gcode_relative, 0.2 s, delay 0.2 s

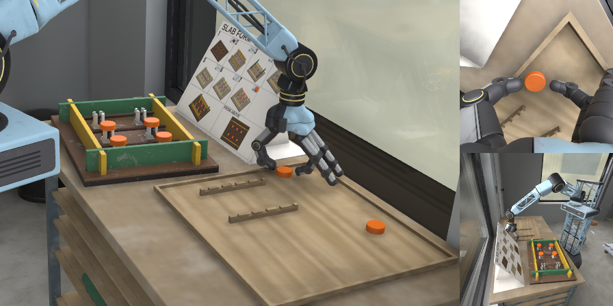R 864 -70 817, 0 -2 -100, 34 -94 1, 48, tips 0 -37 158, 30 124 157, 0 35 160, -30 125 157. Camera -492 -1059 1556, 70 60 -39, 67 -74 6

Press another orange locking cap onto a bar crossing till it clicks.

G91 G1 X0.0 Y0.0 Z0.0 A0.0 B0.0 C0.0 S36.3
M100 (middle) 0.0 -2.8 0.0
